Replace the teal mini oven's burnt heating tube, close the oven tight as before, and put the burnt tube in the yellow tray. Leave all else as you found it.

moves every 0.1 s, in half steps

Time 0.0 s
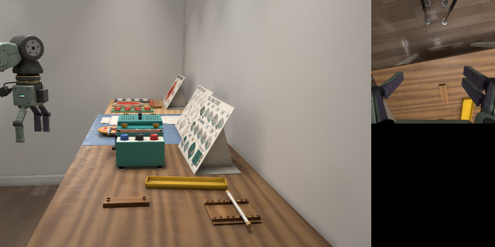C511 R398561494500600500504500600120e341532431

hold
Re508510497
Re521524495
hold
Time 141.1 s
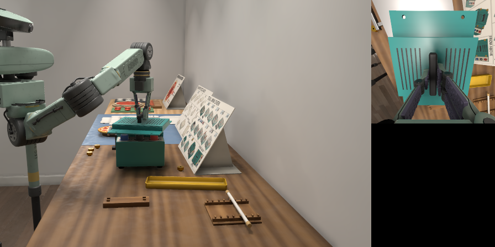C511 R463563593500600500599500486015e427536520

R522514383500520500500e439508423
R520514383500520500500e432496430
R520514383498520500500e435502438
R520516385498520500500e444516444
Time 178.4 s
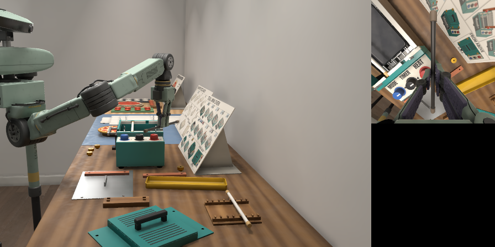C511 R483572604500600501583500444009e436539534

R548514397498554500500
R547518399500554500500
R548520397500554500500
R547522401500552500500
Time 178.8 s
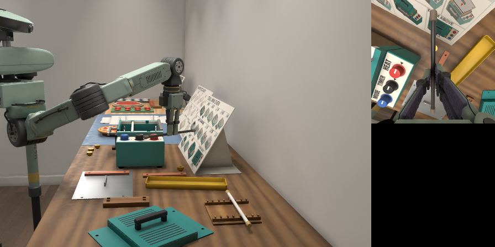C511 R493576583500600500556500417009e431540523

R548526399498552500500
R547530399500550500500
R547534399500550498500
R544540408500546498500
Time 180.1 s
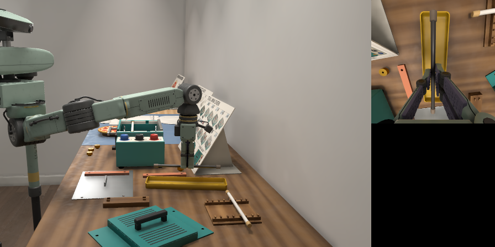C511 R508596551500600500500500400009e427550512

hold
R497526496
R497550494
R497566494
R500560498
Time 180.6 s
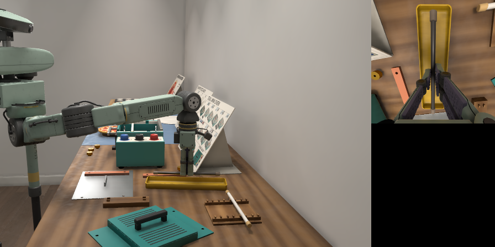C511 R508605550500600500500500400009e427553510

R500546500
R500532500
hold
R500506500
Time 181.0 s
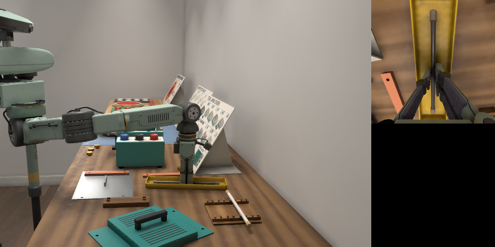C511 R508612550500600500500500400009e427557509

R500500500
hold
R500500500500500500515
hold
hold
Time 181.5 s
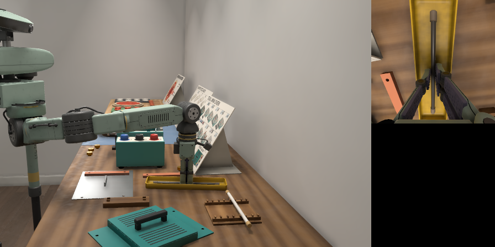C511 R508612550500600500500500400014e427557509

hold
hold
hold
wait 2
R500486500
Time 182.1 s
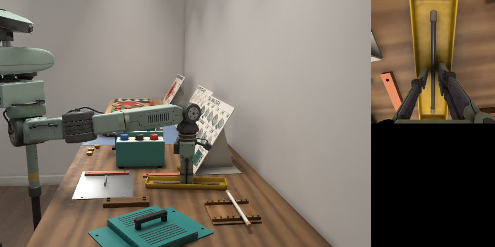C511 R508612550500600500500500400024e427557509

R500472500
R500460500
R500460500
R500456500
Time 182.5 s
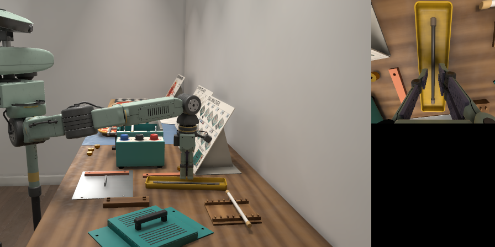C511 R508604550500600500500500400024e427553510

R500458500
R500470500
hold
hold
hold
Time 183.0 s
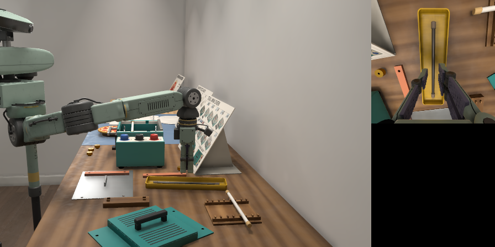C511 R508599550500600500500500400024e427551511

hold
B501498501
B502494503
B503490505
B504486507
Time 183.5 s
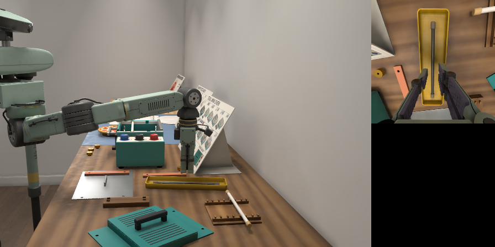C511 R508599550500600500500500400024e427551510

B506482509
B507478512
B508474514
B509471515
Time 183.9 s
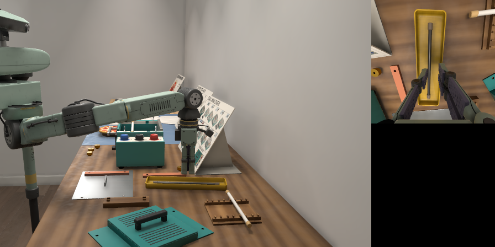C511 R509599547500600500503500400024e429551505

B511467516
B512464518
B513462520
B513460521
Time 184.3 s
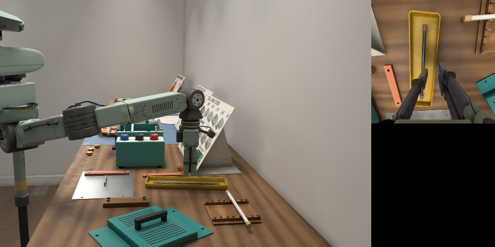C511 R510599542500600500508500400024e433551496

B514458522
B514457522
B515454524
B515454524
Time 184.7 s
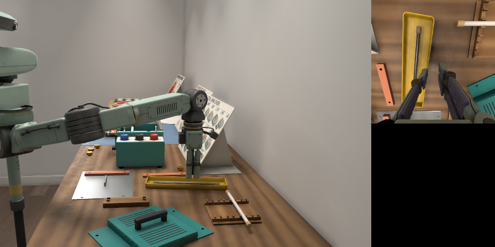C511 R512599537500600500515500401024e438551486

B516453525
B516453524
B516454524
B516454524
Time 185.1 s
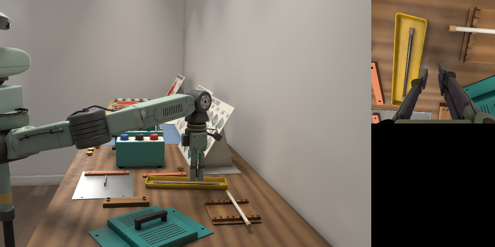C511 R515599531500600500522500402024e445551475

B515454524
B514457522
B514458522
B513461520
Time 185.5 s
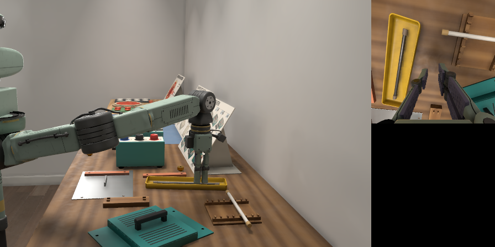C511 R518599525500600500528500404024e452551465

B512462520
B511465518
B511467517
B510471515
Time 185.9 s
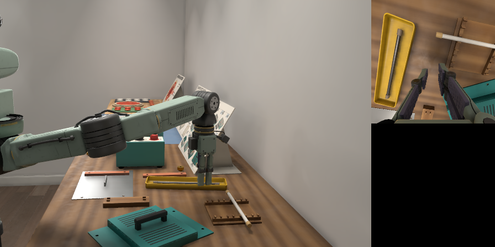C511 R521599521500600500533500406024e458551457

B508475513
B507479511
B505483509
B504486507
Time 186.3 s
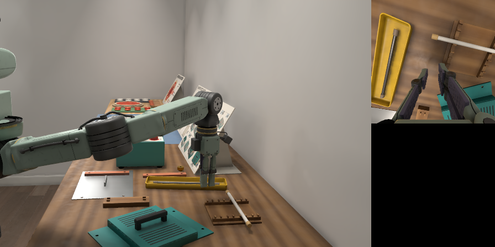C511 R523599519500600500536500407024e462551453

B503490505
hold
hold
hold
